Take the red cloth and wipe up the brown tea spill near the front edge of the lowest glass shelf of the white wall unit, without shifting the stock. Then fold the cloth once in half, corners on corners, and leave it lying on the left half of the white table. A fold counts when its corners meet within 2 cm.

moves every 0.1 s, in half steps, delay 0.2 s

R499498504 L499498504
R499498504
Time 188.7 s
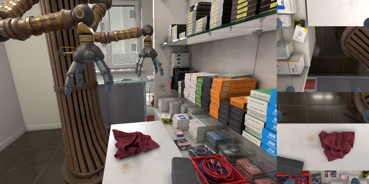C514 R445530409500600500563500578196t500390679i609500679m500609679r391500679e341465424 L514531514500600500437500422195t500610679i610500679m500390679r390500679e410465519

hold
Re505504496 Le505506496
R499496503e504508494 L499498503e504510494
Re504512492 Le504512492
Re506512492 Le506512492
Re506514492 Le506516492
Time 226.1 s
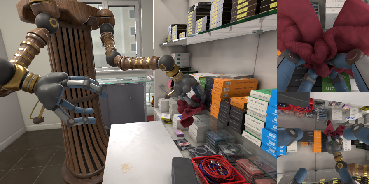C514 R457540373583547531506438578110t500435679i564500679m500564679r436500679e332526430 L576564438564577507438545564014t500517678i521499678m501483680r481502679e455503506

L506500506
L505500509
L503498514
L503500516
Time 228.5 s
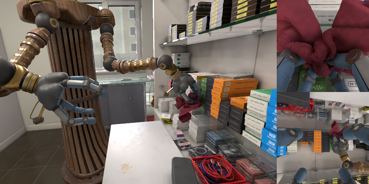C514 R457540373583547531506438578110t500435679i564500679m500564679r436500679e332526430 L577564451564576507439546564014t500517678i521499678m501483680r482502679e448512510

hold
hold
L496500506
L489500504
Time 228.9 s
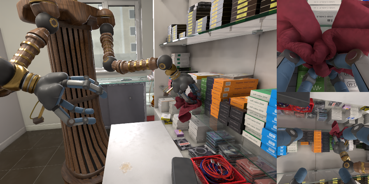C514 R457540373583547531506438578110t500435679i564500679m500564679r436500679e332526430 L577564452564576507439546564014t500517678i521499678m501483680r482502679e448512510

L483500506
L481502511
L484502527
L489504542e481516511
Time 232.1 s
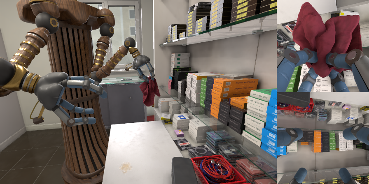C514 R457540373583547532506437578110t500435679i564500679m500564679r436500679e332525429 L514540504546588487452537579014t500517678i521498679m500482680r482502679e407542546

L472492516501506508500e474478475
Le492488484
Lt500495498i490502495m500513493r510498495
Lt500497499i493502497m500510495r506498497
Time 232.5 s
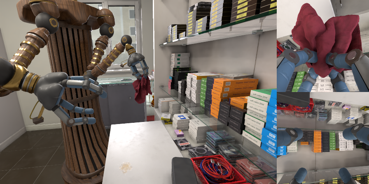C514 R456539373583547531506437578110t500435679i564500679m500564679r436500679e332525429 L505538509539590482456535583014t500517678i521498679m500482680r482502679e399538544

Lt500498499i494502497m500508496r505498498
hold
hold
L499498503
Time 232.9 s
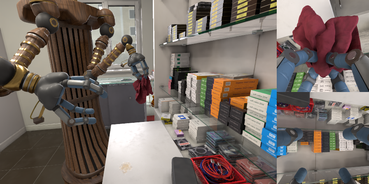C514 R457540373583547531506438578110t500435679i564500679m500564679r436500679e332525429 L505538509539591483455534583016t500518678i522499679m500482680r481503679e399538543

hold
hold
hold
hold
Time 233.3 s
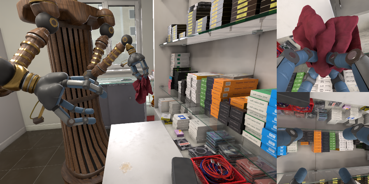C514 R457540373583547531506438578110t500435679i564500679m500564679r436500679e332525429 L505538509539591483455534583016t500518678i522499679m500482680r481503679e399538543

hold
hold
hold
hold
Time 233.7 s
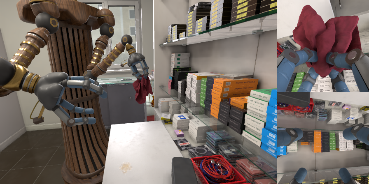C514 R457540373583547531506438578110t500435679i564500679m500564679r436500679e332525429 L505538509539591483455534583016t500518678i522499679m500482680r481503679e399538543

hold
hold
hold
hold
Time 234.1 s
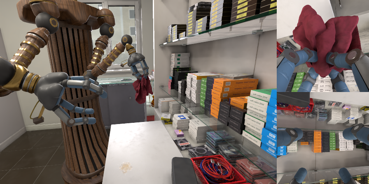C514 R457540373583547531506438578110t500435679i564500679m500564679r436500679e332525429 L505538509539591483455534583016t500518678i522499679m500482680r481503679e399538543

hold
hold
hold
hold
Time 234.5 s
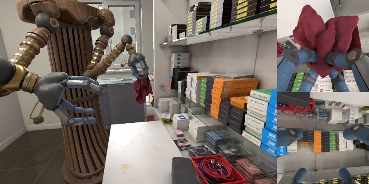C514 R457540373583547531506438578110t500435679i564500679m500564679r436500679e332525429 L505538509539591483455534583016t500518678i522499679m500482680r481503679e399538543

Rt500493501i507500500m500507500r493500500
Rt500472501i528500500m500528500r472500500
Rt500448493i550500493m500550493r450500493
Rt500441481i556500486m500556486r444500486
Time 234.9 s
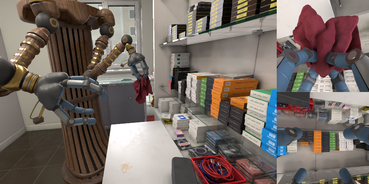C514 R457540373583547531506438578118t500431679i568500679m500568679r432500679e332525429 L505538509539591483455534583016t500518678i522499679m500482680r481503679e399538543

Rt500457480i547500482m500547482r453500482
Ri528500487m500528487r472500487
hold
hold
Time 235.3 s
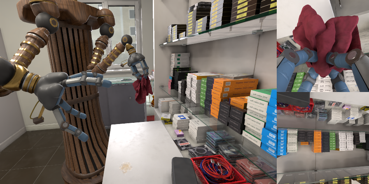C514 R457540373583547531506438578196t500375668i630500666m500630666r370500666e332525429 L505538509539591483455534583016t500518678i522499679m500482680r481503679e399538543

hold
Rt500498497
R503496508t500512510i494500502m500494502r506500502 L498500507
R510496517497500499500t500514511i488500506m500488506r512500506 L496502512501500502500e490492491
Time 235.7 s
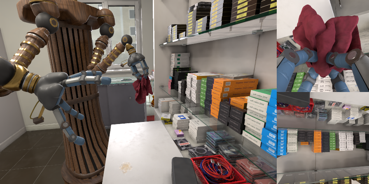C514 R457540373583547531506438578196t500364659i638500662m500638662r362500662e332525429 L505538509539591483455534583016t500518678i522499679m500482680r481503679e399538543

R524496532493500498500i487500508m500487508r513500508 L492506520501500504500e480482480
R540494547489500500500t500509507i488500508m500488508r512500508 L488510532503500508500e474474473
R553490564485500499500t500507506i488500509m500488509r512500509 L484514544503500509500e470466468
R564490577482500498500t500507505i488500508m500488508r512500508 L480518552505500513500t500496498m500509495e464456460
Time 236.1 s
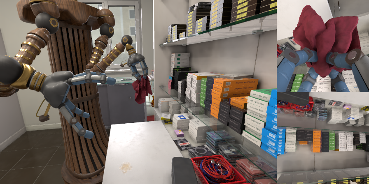C514 R460539377583547530505440580196t500377670i626500668m500626668r374500668e333527431 L504539511537592484455533583016t500518678i522499679m500482680r481503679e397536541

R570490583482498496500t500509505i488500507m500488507r512500507 L479520554507500513500t500495498i491501496m499511495r508497496e465448451
R573490585482498496500t500509504i486500504m500486504r514500504 L479520554507500513500i490501495m499512494r509497495e469442448
R573490585482500498500t500508503i487500502m500487502r513500502 L478520552507500513500t500494497i489501495m499513494r510497495e477444449
R571490585480500499500t500506501i489500500m500489500r511500500 L481518547507500513500t500493496i488501494m500514492r511497494e488450453
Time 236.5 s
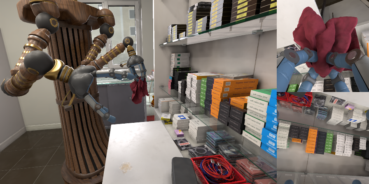C514 R475538393583550524504451587196t500387677i612500678m500612678r388500678e336532436 L499543522528595487452526584016t500518678i522499679m500482680r481503679e389527534

R571490585480500497500t500505500i490500500m500490500r510500500 L484514540506498511500t500492496i487501493m500515492r512497494e495460462
R571490585482500496500t500506500i496500500m500496500r504500500 L490508527505498507500e498470471
R571490585482500496500t500509500i496500500m500496500r504500500 L493504517t500494497i489501494m499513493r510497495e499474479
R571488585480500497500t500503501i496500501m500496501r504500501 L497502510t500495497i490501495m499512494r509497496e496476482
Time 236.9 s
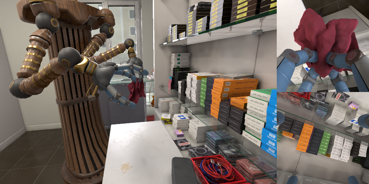C514 R491536411584551517503464593181t500396679i596500679m500596679r403500679e343536440 L495547531520597490450519585014t500517678i521499679m501483680r482503678e385516524

R571490585480498497500t500508502i482500502m500482502r518500502 L499500504501500502500t500497499i494501497m499508496r505497498e498480482
R571492585482498496500t500502500i499500500m500499500r501500500
R571490585482500496500i501500499m500501499r499500499
R571492585482500496500t500500498i509500498m500509498r491500498 Lt500496498
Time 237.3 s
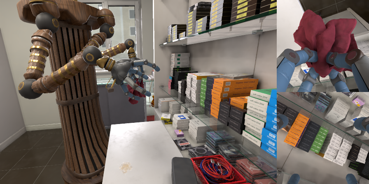C514 R507534429585552510501478598163t500404681i586500680m500586680r414500680e352538441 L495548533519598491450518585016t500518679i522499679m501483680r481503679e385511520

R569494586484500497500t500501499i505500499m500505499r495500499 Li493501497
R568500588486500496500
R566506589489500498500
R561510589491502499500
